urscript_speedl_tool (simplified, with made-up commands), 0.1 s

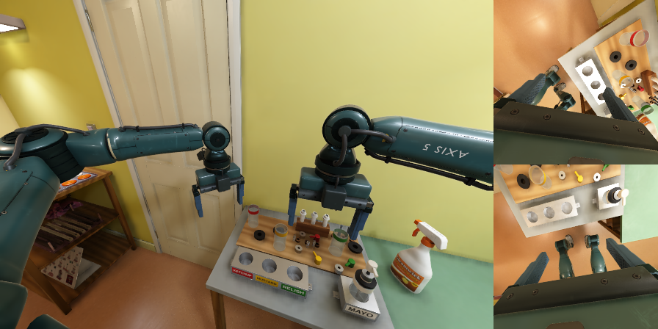R 157 262 262, 0 100 0, 95 0 -31, 110. L -75 311 387, 0 100 1, 89 -1 46, 110. Base. Camera 587, 0 42 91, 100 0 0

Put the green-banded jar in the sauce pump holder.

right: speedl(in_tool([0.000, 0.000, 0.000, 0.00, 0.00, 0.00]), a=5)
right: rq_move(0)
left: speedl(in_tool([0.000, 0.000, 0.000, 0.00, 0.00, 0.00]), a=5)
left: rq_move(0)
set_base([0.150, 0.024, -0.01])
